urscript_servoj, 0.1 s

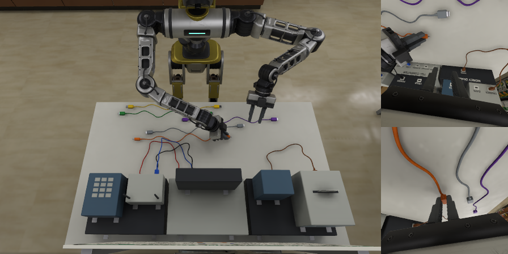R joints 71 4 -90 69 87 -49 -25, 476 147 830, 5 57 -82, -100 9 0, 12. L joints 86 73 -85 127 65 -65 46, 462 257 980, 58 -13 -81, 22 98 0, 33. Torso joints 393. Base. Camera 933 -19 1864, -44 -1 -90, 0 100 -1
servoj([1.2318, 0.0718, -1.5672, 1.1995, 1.5105, -0.8625, -0.4424]) # right
rq_move(227) # right
servoj([1.5065, 1.2791, -1.4903, 2.2102, 1.1273, -1.1334, 0.8061]) # left
rq_move(179) # left
set_torso([0.393])
set_base([0.000, 0.000, 0.0000])

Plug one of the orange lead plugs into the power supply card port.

servoj([1.2626, 0.2633, -1.6013, 1.4625, 1.3905, -0.8283, -0.1854]) # right
rq_move(255) # right
servoj([1.5052, 1.2787, -1.4914, 2.2108, 1.1245, -1.1330, 0.8081]) # left
